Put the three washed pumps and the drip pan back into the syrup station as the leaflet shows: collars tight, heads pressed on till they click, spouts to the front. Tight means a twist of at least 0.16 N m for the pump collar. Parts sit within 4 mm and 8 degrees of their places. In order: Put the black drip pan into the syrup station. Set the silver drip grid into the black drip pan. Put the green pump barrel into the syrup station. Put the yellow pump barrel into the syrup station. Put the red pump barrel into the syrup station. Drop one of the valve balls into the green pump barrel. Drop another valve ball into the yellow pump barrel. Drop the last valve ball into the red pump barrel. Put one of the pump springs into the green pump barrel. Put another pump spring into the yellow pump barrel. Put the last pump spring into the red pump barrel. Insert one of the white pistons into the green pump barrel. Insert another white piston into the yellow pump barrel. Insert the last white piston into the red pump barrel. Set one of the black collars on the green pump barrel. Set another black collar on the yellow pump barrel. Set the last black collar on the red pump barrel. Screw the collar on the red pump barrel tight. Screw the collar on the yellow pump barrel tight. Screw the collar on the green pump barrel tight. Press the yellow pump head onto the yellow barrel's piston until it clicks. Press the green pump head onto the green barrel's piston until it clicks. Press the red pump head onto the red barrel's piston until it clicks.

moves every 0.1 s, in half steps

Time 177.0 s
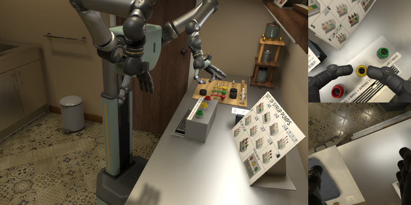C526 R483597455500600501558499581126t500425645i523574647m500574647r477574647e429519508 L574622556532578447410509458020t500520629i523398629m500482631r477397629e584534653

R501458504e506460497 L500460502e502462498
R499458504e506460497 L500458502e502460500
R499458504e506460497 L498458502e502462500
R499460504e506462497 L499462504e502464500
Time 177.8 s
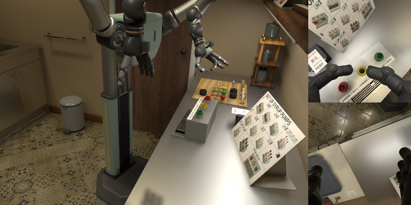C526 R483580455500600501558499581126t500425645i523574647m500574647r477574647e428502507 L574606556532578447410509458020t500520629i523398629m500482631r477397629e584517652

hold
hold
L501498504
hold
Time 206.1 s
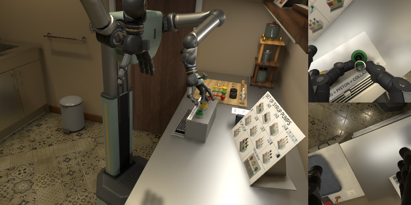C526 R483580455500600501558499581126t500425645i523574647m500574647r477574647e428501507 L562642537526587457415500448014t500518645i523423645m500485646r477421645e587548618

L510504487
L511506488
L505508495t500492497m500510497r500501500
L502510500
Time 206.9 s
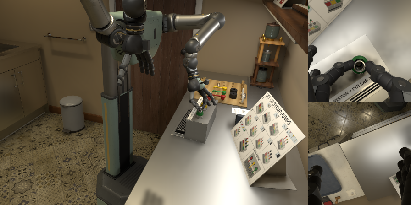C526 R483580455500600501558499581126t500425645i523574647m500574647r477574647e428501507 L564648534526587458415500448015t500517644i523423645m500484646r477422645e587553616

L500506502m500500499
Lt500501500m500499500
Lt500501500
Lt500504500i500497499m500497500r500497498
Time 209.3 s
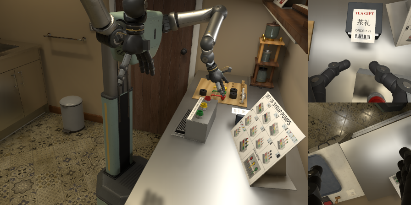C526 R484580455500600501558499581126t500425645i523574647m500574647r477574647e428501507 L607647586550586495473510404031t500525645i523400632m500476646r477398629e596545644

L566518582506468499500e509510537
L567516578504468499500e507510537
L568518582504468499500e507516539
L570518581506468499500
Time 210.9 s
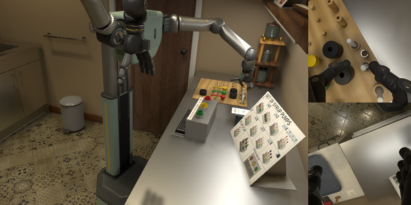C526 R484579455500600501558500581126t500425645i523574647m500574647r477574647e428501507 L666667655523584549563525427031t500525645i523400632m500476646r477398629e600567657

L527542533502482500500e490582453
L511542521500486500500e489570449
L503528508
L500508502502498498500
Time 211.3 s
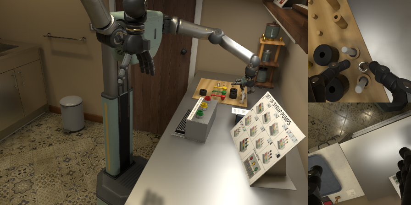C526 R484580455500600501558500581126t500425645i523574647m500574647r477574647e428501507 L670676660518584551570526434031t500525645i523400632m500476646r477398629e598580649

L496498501
hold
hold
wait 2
L494498503
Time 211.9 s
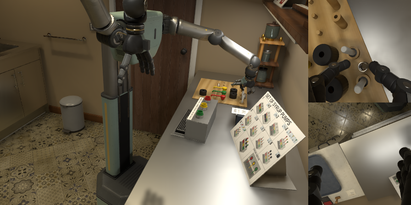C526 R484579455500600501558500581126t500425645i523574647m500574647r477574647e428501507 L670676660518583552571526434031t500525645i523400632m500476646r477398629e598581648

hold
hold
hold
L496504501496502499500
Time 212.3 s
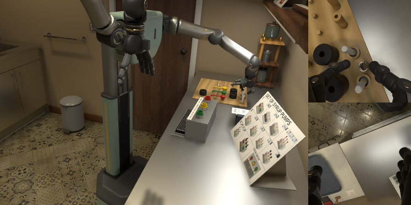C526 R484579455500600501558500581126t500425645i523574647m500574647r477574647e428501507 L669676660518583552571526434031t500525645i523400632m500476646r477398629e598580649

L496510499493502495500
L496514501
L496520501t500499500i500497497m500501500
L498522500t500495500m500505500
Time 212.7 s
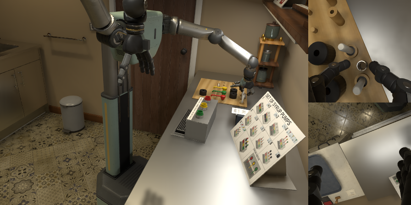C526 R483579455500600501558500581126t500425645i523574647m500574647r477574647e428501507 L669680659520584550571523433031t500525645i523400632m500477646r477398629e598581651

L498520500t500492500m500508500
L496512501i500497497
Lt500497499i500498498m500505498r500501501
Lt500500501i500497497m500501500r500499500
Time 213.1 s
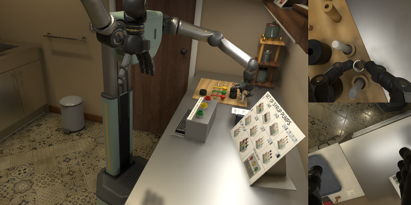C526 R484580455500600501558499581126t500425645i523574647m500574647r477574647e428501507 L669683659520584550571523433018t500519645i523401632m500483646r477398629e597584649

Lt500498500m500503500
Lt500495498i500498498m500507498r500504503
Lt500492497i500502501m500512496r500507506
Lt500492497i500505504m500512495r500508506
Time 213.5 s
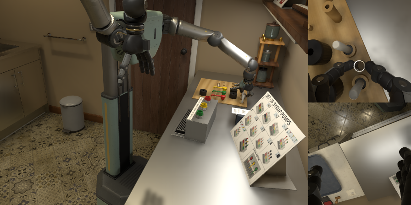C526 R484579455500600501558500581126t500425645i523574647m500574647r477574647e428501507 L669683659520584550571522433015t500518644i523403634m500485646r477403634e597584650

Li500505504r500506504
L496494503t500492497i500503502m500511496r500504503
L496476503i500502502
L496452503500502500500i500502501r500499499
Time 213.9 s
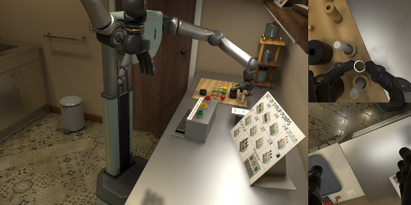C526 R484580455500600501558499581126t500425645i523574647m500574647r477574647e428501507 L669681659520584550571523433014t500518644i523409639m500486646r477411640e598582651

L494426499500508500500
L487408496498514498500
L476400485498518498500
L464402473498520500500
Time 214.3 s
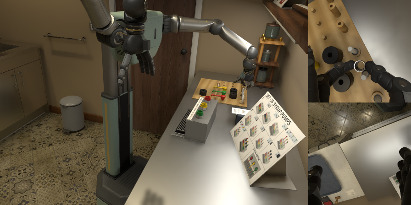C526 R484579455500600501558500581126t500425645i523574647m500574647r477574647e428501507 L667663657526585547564521426014t500518644i523415643m500486646r477415642e600565664

L452410458498520500500
L441424449500520500500e493448523
L431436441500520500500e493448507
L427448437498520500500e493444491
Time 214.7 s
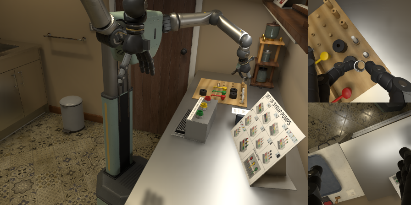C526 R484579455500600501558500581126t500425645i523574647m500574647r477574647e428501507 L655646646534585541552520417014t500518644i523415643m500486646r477415643e598553672

L420456434498522500500e491444481
L418464432500522500500e492450469
L416474431498520500500e492454459
L418480430498520500500e489448445
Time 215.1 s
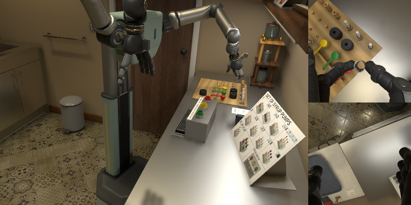C526 R483579455500600501558500581126t500425645i523574647m500574647r477574647e428501507 L638638630541585534537518409014t500518644i523415643m500486646r477415643e596541667

L418484430498520500500e483442434
L418488428498520500500e483454432
L416492429498520500500e480462428
L416494429498522500500e478466424
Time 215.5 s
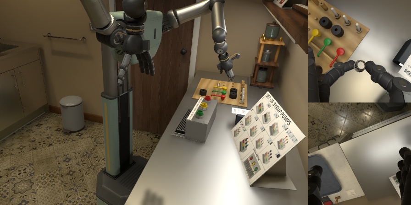C526 R483580455500600501558499581126t500425645i523574647m500574647r477574647e428501507 L620635614546585526523517404014t500518644i523415643m500486646r477415643e592530653

L418496430498522502500e478476426
L418496428498522502500e476484427
L418498430496520501500e463476420
L418498430496520501500e458476417
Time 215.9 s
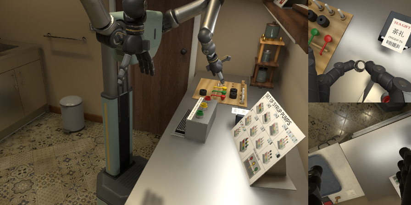C526 R483580455500600501558499581126t500425645i523574647m500574647r477574647e428501507 L603635598549585517507516401014t500518644i523415643m500486646r477415643e586524636

L418496428498522500500e461488422
L418498428498522502500e460494427
L418498430498520502500e443482425
L420498430496520501500e440482427
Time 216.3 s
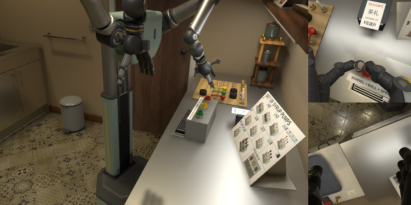C526 R483580455500600501558499581126t500425645i523574647m500574647r477574647e428501507 L585634581551586508491515402014t500518644i523415643m500486646r477415643e575521618

L422500430498522500500e446498433
L424506430498522500500e455510439
L441516435498518500500e464520446
L460526443496516503500e474526455
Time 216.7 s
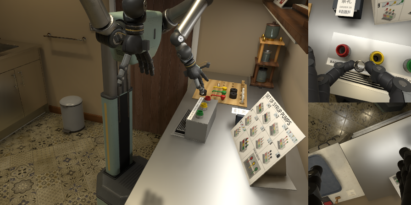C526 R483580455500600501558499581126t500425645i523574647m500574647r477574647e428501507 L569636565552586499476514404014t500518644i523415643m500486646r477415643e564522604

L484530460496512503500e490528471
L501530480498510500500e510534485
L505518493e513526494
L502504502
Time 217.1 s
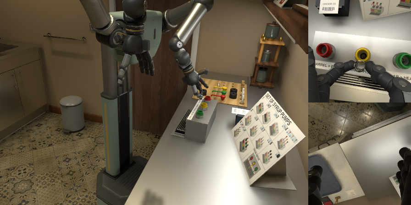C526 R484580455500600501558499581126t500425645i523574647m500574647r477574647e428501507 L568642558551586495469513406014t500518644i523415643m500486646r477415643e564528600

hold
hold
L504498501
L510500499
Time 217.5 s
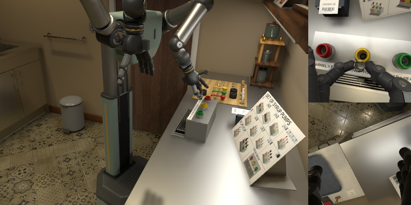C526 R483580455500600501558499581126t500425645i523574647m500574647r477574647e428501507 L568642558551586494469512406014t500518644i523415643m500486646r477415643e565528600

L516502498
L520502497
L518504498
L512506498
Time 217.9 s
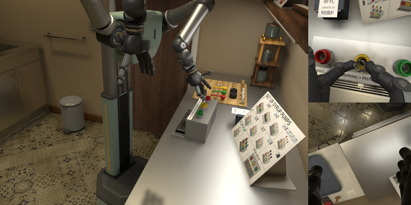C526 R484580455500600501558499581126t500425645i523574647m500574647r477574647e428501507 L572643557551586494469512406014t500518644i523415643m500486646r477415643e566529601

L504510499
L500516502t500494498i500497498m500508497r500497498
L499522504t500498499i500499499m500503499r500499499
L501524504t500501500i500499500m500499500r500499500
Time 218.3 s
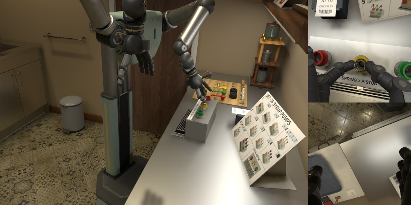C526 R483580455500600501558499581126t500425645i523574647m500574647r477574647e428501507 L572647557551586495469512406015t500518644i523416643m500485646r477416643e567531600

L500514502
Lt500501500i500498499m500499500r500498499
Lt500501500
Lt500504500i500498498m500496500r500498499
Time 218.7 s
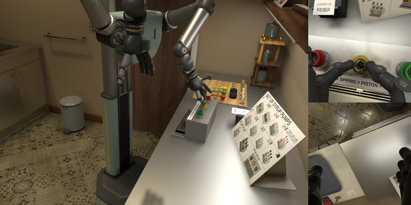C526 R483580455500600501558499581126t500425645i523574647m500574647r477574647e428501507 L573649556551586494469512406018t500520644i523415643m500483646r477415642e567533599

Lt500504500m500496500r500498499
Li500494496m500496500r500494496
Li500491494m500497500r500490493
Li500485489r500492495
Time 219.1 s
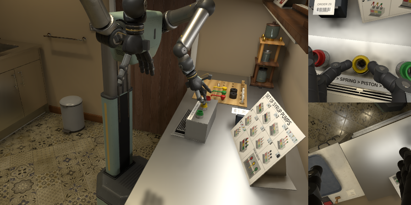C526 R483580455500600501558499581126t500425645i523574647m500574647r477574647e428501507 L573648556551586494469512406026t500523645i523413642m500479646r477410639e567533599

L501500504t500501500i500489492r500490492
L503500504r500491493
hold
Li500496497r500496496
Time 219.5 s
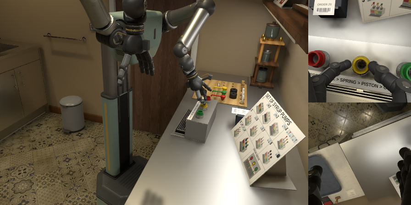C526 R483580455500600501558499581126t500425645i523574647m500574647r477574647e428501507 L573649557551586494469512406028t500524645i523404635m500478646r477399631e567533599

Li500496497
Li500496497r500497497
L498488502t500501500i500496496m500498500r500498498
L499468504i500496496
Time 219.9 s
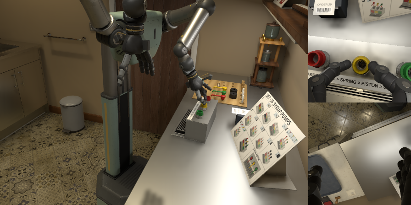C526 R483580455500600501558499581126t500425645i523574647m500574647r477574647e428501507 L573648556551586494469512406028t500524645i523401632m500478646r477401632e567532600

L504456514500498502500
L510454531498496502500
L520464556498494502500r500497498
L531480579500494502500
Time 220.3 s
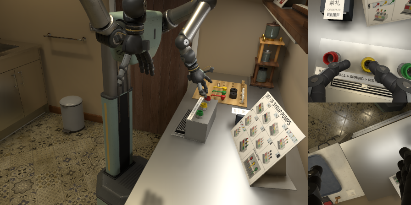C526 R483580455500600501558499581126t500425645i523574647m500574647r477574647e428501507 L575639563550587495471511405031t500525645i523398629m500476646r477402633e570525608

L537496592501492504500r500496496e541484565
L540506600499492504500r500497497e544490571
L540512602498492502500e544498575
L538518602498492502500e545506577
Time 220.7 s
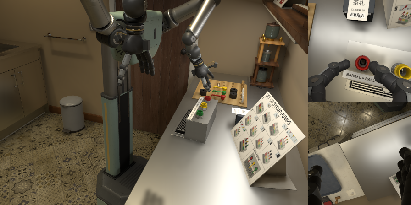C526 R484580455500600501558499581126t500425645i523574647m500574647r477574647e428501507 L584640583548588497476510403031t500525645i523398629m500476646r477398630e580523624

L536518600499490504500e552524590
L538518602499490504500e557536607
L540520602499492504500e548538615
L537518598498492502500e541546626
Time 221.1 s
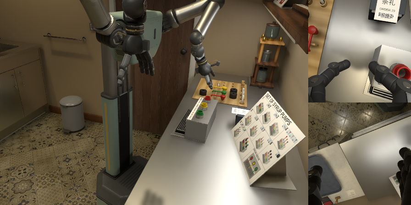C526 R483580455500600501558499581126t500425645i523574647m500574647r477574647e428501507 L592644605545589499482508402031t500525645i523398629m500476646r477398629e591529647

L538518600498492502500e529552637
L538518602498492502500e515562653
L537516598498492502500e497560660
L538518600499492504500e478572662
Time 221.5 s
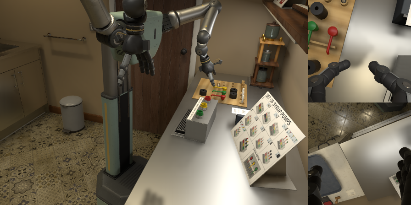C526 R484580455500600501558499581126t500425645i523574647m500574647r477574647e428501507 L600649626543590500488506401031t500525645i523398629m500476646r477398629e594541680

L539518598498492502500e457582663
L538520600498492502500e438592654
L538518600498492502500e422590640
L537518598498490502500e411576617
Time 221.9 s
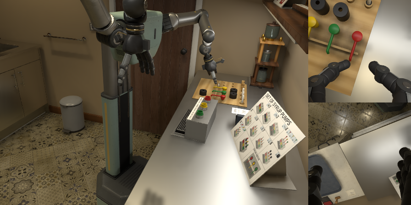C526 R484579455500600501558499581126t500425645i523574647m500574647r477574647e428501507 L609653648541591501493505400031t500525645i523398629m500476646r477398629e581560714

L538518600498490502500
L540516600498492502500
L539516598498492502500
L537518598498492502500
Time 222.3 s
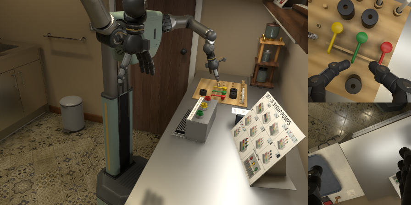C526 R484579455500600501558499581126t500425645i523574647m500574647r477574647e428501507 L617657670538592503500503400031t500525645i523398629m500476646r477398629e561571732

L537518598498492502500
L539518598498492500500
L537522594498494500500
L535528594498492502500
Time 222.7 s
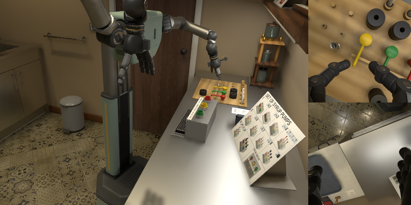C526 R484579455500600501558500581126t500425645i523574647m500574647r477574647e429501507 L626662691536593503506501400031t500525645i523398629m500476646r477398629e549575738

L532538587498492502500e483506508
L526546571498494502500e500500500
L519548550498494500500e517482494
L507544525500496500500e525478491
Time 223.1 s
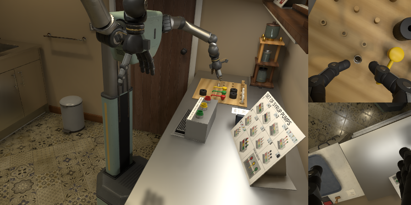C526 R484579455500600501558500581126t500425645i523574647m500574647r477574647e429501507 L632672707534594504511500401031t500525645i523398629m500476646r477398629e549573739

L501530506e519484493
hold
hold
hold
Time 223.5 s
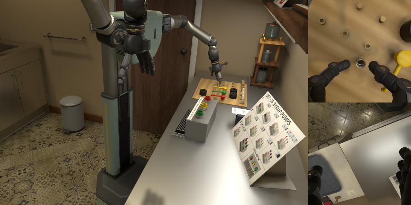C526 R484579455500600501558500581126t500425645i523574647m500574647r477574647e429501507 L632676708534594504512500401031t500525645i523398629m500476646r477398629e551572738

L496498501
hold
hold
L496498497
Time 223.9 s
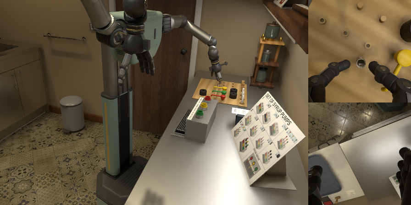C526 R484579455500600501558500581126t500425645i523574647m500574647r477574647e429501507 L632676708534594504512500401031t500525645i523398629m500476646r477398629e551572738

hold
hold
hold
L498510498
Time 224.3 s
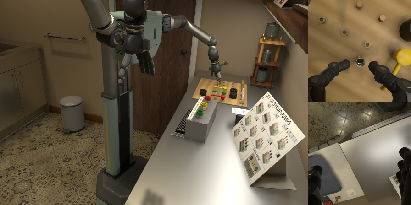C526 R484579455500600501558500581126t500425645i523574647m500574647r477574647e429501507 L632676707534594504512500401031t500525645i523398629m500476646r477398629e551572738

L498524498t500499500e521488491
L498528498t500495500m500504500e523488489
L498524498t500492500m500507500e521494489
L498512500t500491500m500510500
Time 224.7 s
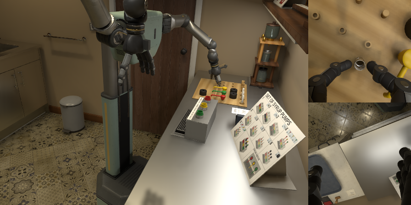C526 R484580455500600501558500581126t500425645i523574647m500574647r477574647e429501507 L632682707534594504511500401022t500520645i523398629m500481646r477398629e555570736

Lt500498499i500501501m500503499r500500501
Lt500500501i500499500m500499500r500499500
Lt500498499i500500501m500503499r500501501
Lt500494499i500505504m500508498r500503503
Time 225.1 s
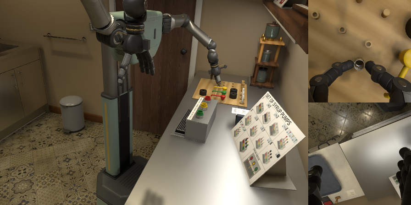C526 R484579455500600501558500581126t500425645i523574647m500574647r477574647e428501507 L632682707534594504512500401017t500518645i523398629m500483646r477398630e555570736

Lt500494498i500507506m500509498r500506505
Li500506505r500506505
Lt500494498i500506505m500508497r500506505
L498498500i500506505m500509497r500506505
